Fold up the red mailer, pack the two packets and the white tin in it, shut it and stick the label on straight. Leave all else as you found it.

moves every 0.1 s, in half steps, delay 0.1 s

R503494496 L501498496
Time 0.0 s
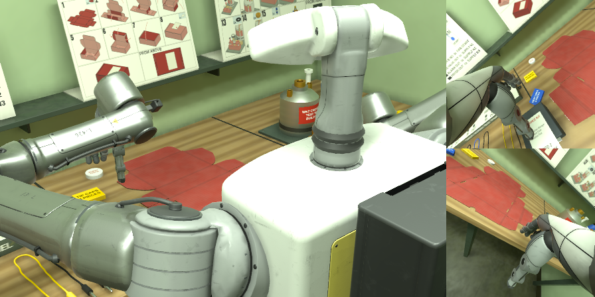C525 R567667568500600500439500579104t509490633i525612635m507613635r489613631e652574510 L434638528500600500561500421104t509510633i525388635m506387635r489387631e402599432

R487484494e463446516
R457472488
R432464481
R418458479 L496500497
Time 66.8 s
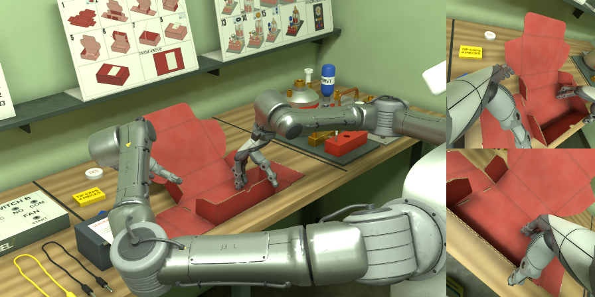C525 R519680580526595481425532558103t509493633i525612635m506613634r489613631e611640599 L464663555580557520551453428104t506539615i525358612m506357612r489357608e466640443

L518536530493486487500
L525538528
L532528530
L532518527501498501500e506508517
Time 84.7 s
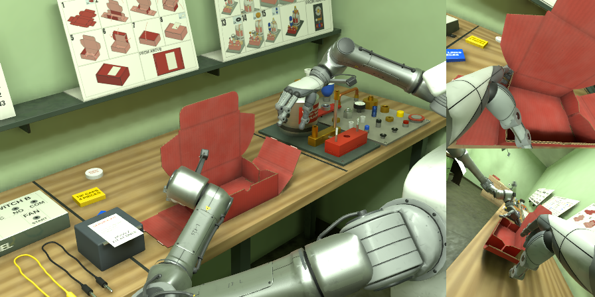C525 R547649613469593478424462447079t510499635i520606636m505583631r487565623e656630605 L485676561556558559580480444104t506537616i525365618m506363617r489368619e471662430

Ri503504499m501514501r502516499 Lt499487508i499504502
Rr501507499 Lt499486509i499504503m500504502
Lt499490506i499502501m500503501
Rt500502501i500498501m500499500r500500499 Lt499494503i499500500m501501500
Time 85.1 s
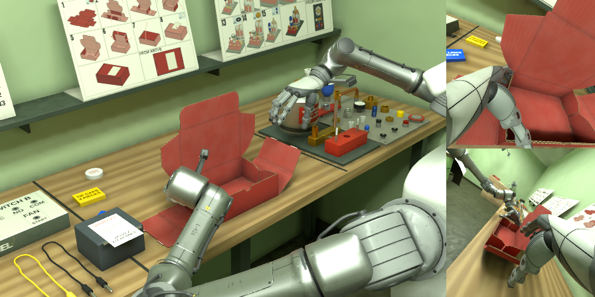C525 R547649613469593478424462447104t509490633i525613635m507612636r489610632e656630605 L485676561556558559580480444104t506537617i525366619m506363617r489368619e471662430

R501502501500498500500t501506501i500495501m500496500r500494500 Lt499494503
R503506503499498501500t501509501i500492501m500492500r500491500 Lt499493505
R503508503499498501500t501509500i500491500m500490500r500490500 Lt499492505i500502501m500502501
R504510504499498501500i500490500m500490500r500490500 Lt499492506
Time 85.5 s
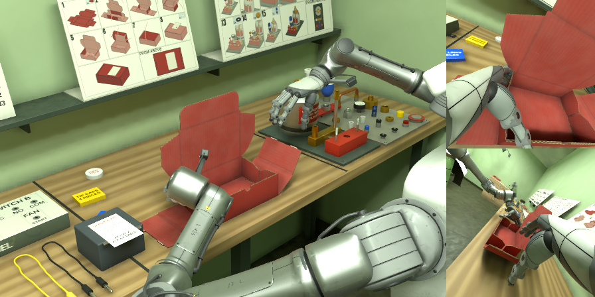C525 R547650613469592477425461446096t510495634i525607636m507608636r489606631e656631605 L485676561556558559580480444104t506537616i525365618m506362617r489368619e471662430

R504508504500498503500i500491499m500490499r500490500 Lt499491506i500503502m500503502
R504508501500498503500t501503499i500490500m500490500r500490500 Lt499490507
R504508501499498501500t501506500i500490500m500489500r500490500 Lt499489507i499503502
R504510504499496501500t502509500i500490500m500489500r500490500 Lt499488507i499504502m500503501
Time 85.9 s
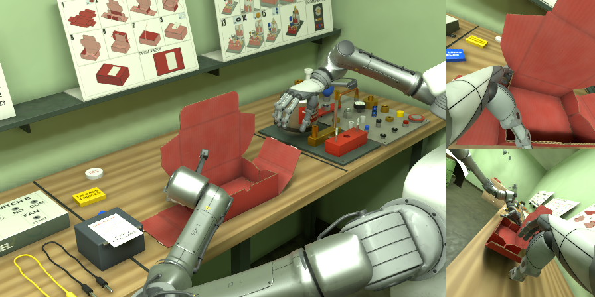C525 R548652614468592476426460445075t511502634i525594635m507594635r489592631e656633605 L485676561556558559580480444104t506537616i525365618m506363617r489368619e471662430

R503510506t502510500i500490500m500489500r500489500 Lt499493505i499501501m500502501
R503510503499498501500t502510500i500495500m500495500r500495500 Lt499494504i499500500
R504508501497498503500t502511500i500495500m500495500r500496500 Lt499493505i499501501
R503508503497498503500t500502500i500498500m500499500 Lt499492505
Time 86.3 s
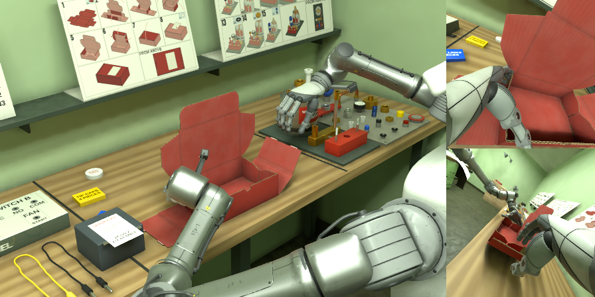C525 R548654615467591474428458444051t513514634i525581636m507581635r489580631e656635605 L485676561556558559580480444104t506537616i525365618m506363617r489368619e471662430

R503510503499498501500t500510498i499491498m500495499 Lt499492505
R504510504499498501500t500501500i500498500m500498500 Lt499491505
R504510504500498503500t500503500 Lt499490506i500503501
R504514504500498503500t500509499i500497500m500498500 Lt499490507i500503502m500503501
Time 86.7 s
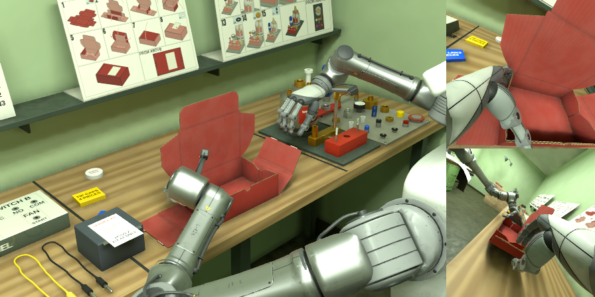C525 R549656616466590472430456444037t514523633i524575635m507577635r489578631e656637605 L485676561556558559580480444104t506537616i525365618m506363617r489368619e471663430

R504516504499498501500t500499500i500501500m500500501 Lt499489507i500504502
R504518504499496501500t500499501m500501500 Lt499488507
R501518501499496501500m500501500 Lt499488508m500504502
R499518501499498501500e492506500 Lt499487509i499505503
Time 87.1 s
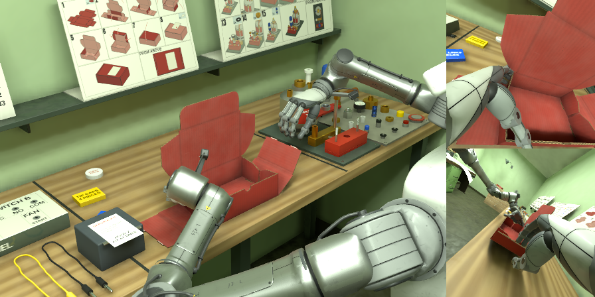C525 R550660617465589471432455443037t514524634i525577635m507577636r489578631e655639604 L485676561556558559580480444104t506537616i525366619m506363617r489368619e471662430

R497526500499498501500 Lt499487509
R494540497 Lt499489506i499503501m501503501
R492560494499500501500 Lt499494504i499500500m501501501
R487576493 Lt499494504
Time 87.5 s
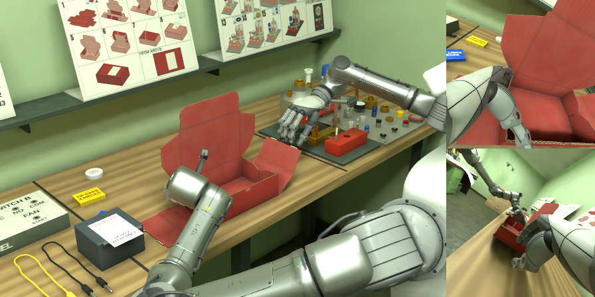C525 R549666617465588469433453442038t514524634i525577635m507578635r489578631e654642604 L485676561556558559580480444104t506537617i525366619m506363617r489368619e471662430

R477572486 Lt499494504
R470552476e480526494 Lt500494504
R462526464499500504500e480514497 Lt500493505
R455502457496500507500e475516497 Lt500493505
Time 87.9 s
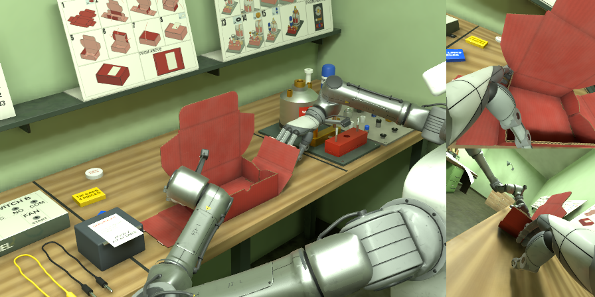C525 R545681614464588469433452443038t514524634i525577635m507578635r489578631e651650603 L485676562556558559580480444104t506538616i525365618m507362617r489368619e471662430

R454484459494500508500e473518496 Lt499492505i500502501
R455474460493500510500e475512497 Lt499491506m500503501
R459468462491502508500 Lt499490506i499503502
R463462466493500507500 Lt499489507i499504502
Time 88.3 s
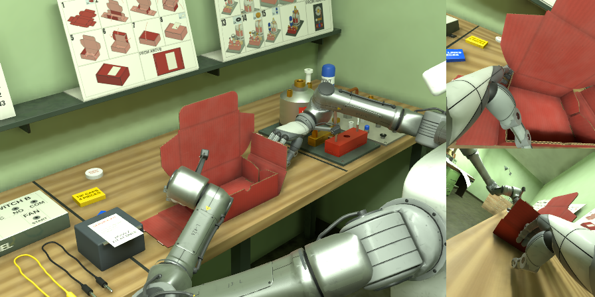C525 R535679605459584465436446445037t514524634i525578635m507577635r489578631e647653602 L485676562556558559580480444104t506538616i525365618m507362617r489368619e471662430

R469458471494500508500m500502500 Lt499488507m500503501
R473460479491500511500 Lt499488507
R470478476491500511500m500503501 Lt499487508i499504502m500504501
R466506469493500507500 Lt499487508i499505503m500504502
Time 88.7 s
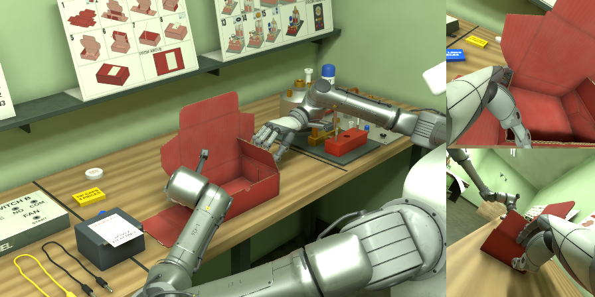C525 R527670599454579460440439448036t514524634i524575635m507577635r489578631e643653602 L485676561556558559580480444104t506537616i525365618m506362617r489368619e471662430

R466520469507500490500i501506501 Lt499487508
R470524473524500470500i501509502m500503501e470450513 Lt499487508
R479520479537500458500i500503501m500501501e465422518 Lt499487508
R485518484540500455500m500499500e455420514 Lt499487508
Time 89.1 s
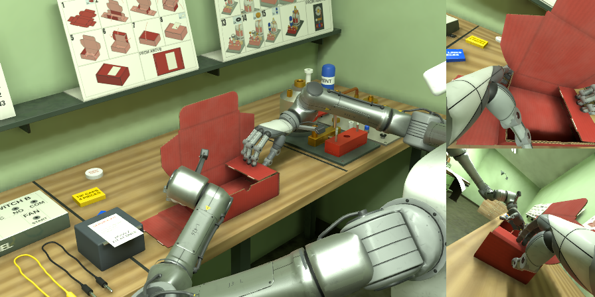C525 R521672594460584464436446445039t514524635i525579635m507580635r489578631e638650602 L485676561556558559580480444104t506536617i525365618m506363617r489368619e471662430

R489520489540500455500i500498500 Lt499487508
R490520493540502458500t500502500m500499500 Lt499487508
R494520497534500463500t500504499i500497499m500499499r500496500 Lt499487508
R497520500526500472500t501509498i499494499m500498499r500495500 Lt499487508
